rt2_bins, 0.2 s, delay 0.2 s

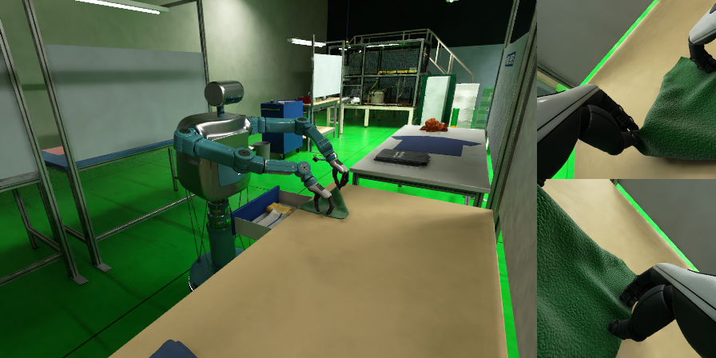R 659 78 817, 2 0 -100, 100 7 2, 34, tips 15 22 124, 21 71 125, 4 71 125. L 656 266 882, 5 0 -100, -99 9 -5, 0, tips 15 -35 124, 21 -48 125, 4 -45 124. Base. Camera 1232 -1056 1435, -59 74 -34, 79 61 -3

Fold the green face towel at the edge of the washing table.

0 128 128 128 128 128 128 201 128 129 128 128 125 128 128 125 128 128 128 128 128 128 128 255 128 128 128 128 128 128 128 128 128 128 128 128
